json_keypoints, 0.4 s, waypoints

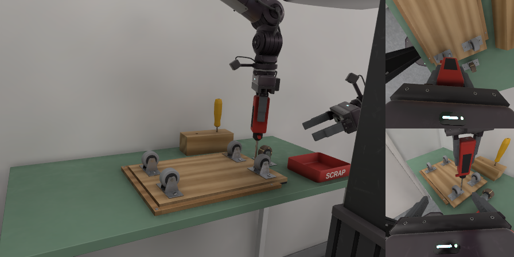R 230 -117 168, 40 77 -49, 89 -46 0, 110. L 346 -20 187, 0 1 -100, 93 -37 0, 42. Base. Camera -422 479 371, 91 -34 -25, -34 -94 4
{"right": {"points": [181.6, -210.1, 226.4, 172.7, -87.1, 168.0, 287.6, -147.3, 167.8]}, "left": {"points": [345.6, -21.2, 307.0, 374.6, -31.2, 186.9, 317.1, -8.1, 187.1]}, "base": [0.0, 0.0, 0.000]}

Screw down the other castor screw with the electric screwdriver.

{"right": {"points": [182.1, -210.3, 226.7, 173.2, -87.4, 168.3, 288.0, -147.6, 167.9]}, "left": {"points": [344.8, -19.4, 297.5, 369.5, -28.3, 177.6, 321.4, -9.1, 177.5]}, "base": [0.0, -0.1, 0.000]}
